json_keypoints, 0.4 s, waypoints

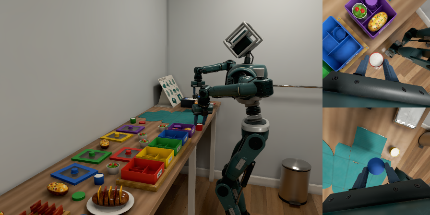R 420 -338 147, 0 1 -100, -84 -55 -1, 47. L 266 379 115, 19 -27 -94, -83 -55 -1, 40. Base. Camera -6 1853 553, 32 -92 -23, -95 -32 -1
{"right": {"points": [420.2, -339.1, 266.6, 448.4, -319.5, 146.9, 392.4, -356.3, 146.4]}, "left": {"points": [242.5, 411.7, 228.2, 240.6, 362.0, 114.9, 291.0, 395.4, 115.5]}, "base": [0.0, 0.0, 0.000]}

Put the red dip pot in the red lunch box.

{"right": {"points": [419.7, -337.6, 267.6, 444.0, -320.8, 147.8, 395.8, -352.4, 147.5]}, "left": {"points": [242.2, 413.2, 227.7, 240.9, 363.7, 114.4, 290.1, 396.2, 115.0]}, "base": [0.6, 28.4, 0.000]}
